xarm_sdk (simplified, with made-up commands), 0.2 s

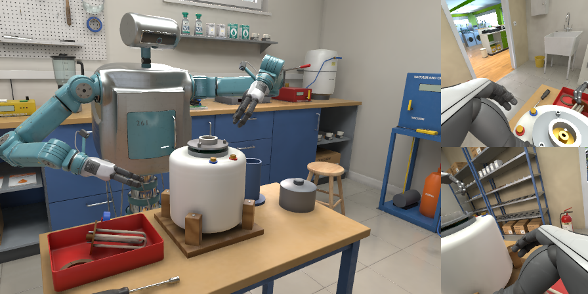R 431 -169 904, -15 86 -49, 98 19 3, 74, tips 15 3 124, 21 91 126, 4 91 125. L 541 135 1082, -27 -46 -84, -86 50 0, 74, tips 15 -2 125, 22 -91 125, 4 -92 126. Base. Camera 1330 -409 1243, -82 51 -26, 52 85 3
right.set_servo_cartesian([431.4, -169.3, 904.0, 176.6, -60.6, 103.8])
right.set_gripper_position(653)
right.move_thumb(15.3, 2.5, 124.3)
right.move_index(21.2, 91.3, 125.6)
right.move_middle(4.2, 91.3, 125.0)
left.set_servo_cartesian([541.5, 134.6, 1082.1, 179.9, -32.4, -120.1])
left.set_gripper_position(659)
left.move_thumb(15.3, -2.0, 124.6)
left.move_index(21.6, -91.1, 125.4)
left.move_middle(3.9, -91.6, 125.6)
base.move(0.0, 0.0, 0.0)

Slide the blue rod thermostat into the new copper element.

right.set_servo_cartesian([400.4, -199.7, 868.2, 177.3, -61.7, 97.2])
right.set_gripper_position(654)
right.move_thumb(15.4, 2.4, 124.3)
right.move_index(21.2, 91.5, 125.6)
right.move_middle(4.3, 91.5, 125.0)
left.set_servo_cartesian([571.1, 169.2, 1096.2, 180.2, -49.0, -120.4])
left.set_gripper_position(660)
left.move_thumb(15.4, -2.1, 124.7)
left.move_index(21.6, -91.3, 125.4)
left.move_middle(3.9, -91.9, 125.6)
